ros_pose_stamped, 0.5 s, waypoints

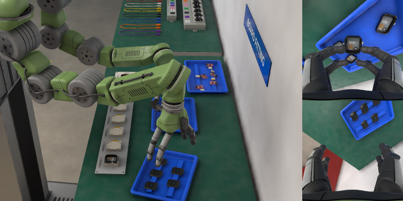R 596 -383 1052, 0 0 -100, 65 76 0, 126, tips 18 -74 147, 18 74 147, -18 74 147, -18 -74 147. L 548 100 858, 12 -6 -99, 50 86 1, 32, tips 18 25 131, 18 -23 131, -18 -17 129, -18 17 129. Base. Camera 653 -1370 1883, -10 83 -55, 99 12 0
right_pose: {position: {x: 0.5961, y: -0.3827, z: 1.0519}, orientation: {x: 0.347, y: 0.938, z: -0.001, w: 0.001}}
right_gripper: {position: 0.1261}
right_thumb: {thumb_x: 0.0184, thumb_y: -0.0738, thumb_z: 0.1467}
right_index: {index_x: 0.0184, index_y: 0.0737, index_z: 0.1467}
right_middle: {middle_x: -0.0184, middle_y: 0.0737, middle_z: 0.1467}
right_ring: {ring_x: -0.0184, ring_y: -0.0737, ring_z: 0.1467}
left_pose: {position: {x: 0.5481, y: 0.1004, z: 0.8582}, orientation: {x: 0.261, y: 0.963, z: -0.015, w: 0.068}}
left_gripper: {position: 0.0322}
left_thumb: {thumb_x: 0.0184, thumb_y: 0.0248, thumb_z: 0.1310}
left_index: {index_x: 0.0184, index_y: -0.0234, index_z: 0.1312}
left_middle: {middle_x: -0.0184, middle_y: -0.0167, middle_z: 0.1288}
left_ring: {ring_x: -0.0184, ring_y: 0.0167, ring_z: 0.1288}
base: {forward: 0.0000, left: 0.0000, turn_left: 0.000}

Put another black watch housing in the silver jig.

right_pose: {position: {x: 0.5962, y: -0.3821, z: 1.0520}, orientation: {x: 0.347, y: 0.938, z: 0.000, w: 0.001}}
right_middle: {middle_x: -0.0184, middle_y: 0.0736, middle_z: 0.1467}
left_pose: {position: {x: 0.4877, y: 0.0465, z: 0.8628}, orientation: {x: 0.545, y: 0.836, z: -0.036, w: 0.056}}
left_gripper: {position: 0.0178}
left_thumb: {thumb_x: 0.0184, thumb_y: 0.0188, thumb_z: 0.1290}
left_index: {index_x: 0.0184, index_y: -0.0165, index_z: 0.1282}
left_middle: {middle_x: -0.0184, middle_y: -0.0169, middle_z: 0.1291}
left_ring: {ring_x: -0.0184, ring_y: 0.0158, ring_z: 0.1291}
base: {forward: 0.0004, left: 0.0004, turn_left: 0.000}
